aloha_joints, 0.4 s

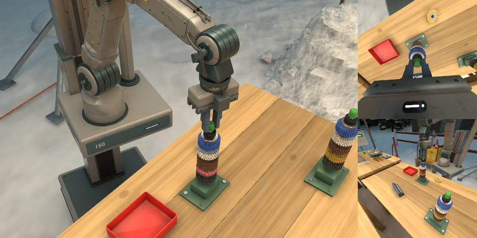R joints -18 16 -4 87 1 78 15, 529 131 259, -1 0 -100, 0 100 0, 20. Torso joints 417. Camera 1070 -262 869, -65 37 -67, 49 87 0
[-0.321, 0.273, -0.064, 1.522, 0.022, 1.354, 0.254, 0.18, 0.417]

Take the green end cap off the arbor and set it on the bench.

[-0.321, 0.263, -0.064, 1.438, 0.021, 1.445, 0.265, 0.00, 0.418]
